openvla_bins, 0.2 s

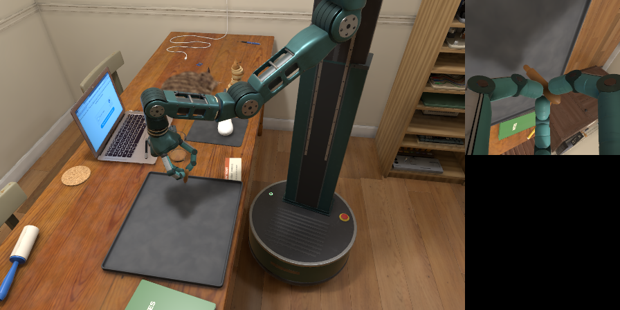R -143 58 991, 48 81 34, 68 -10 -73, 12, tips 0 -9 135, 15 8 137, -14 8 137. Base. Camera 827, -2 -75 -67

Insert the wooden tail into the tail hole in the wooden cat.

128 128 128 128 128 128 0 128 128 128 128 128 128 128 128 128 87 128 128
